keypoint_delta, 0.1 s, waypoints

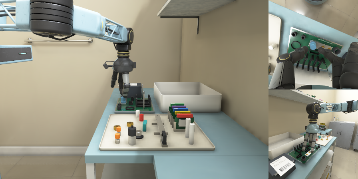R -56 238 1111, -1 100 5, -30 -5 95, 31, tips 0 -28 175, 30 120 161, 0 26 178, -30 119 162. Camera 321, 0 20 98, 100 0 0

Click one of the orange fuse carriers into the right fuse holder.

R500477462502501495498501503t500500500i500505495m500500500r500505495
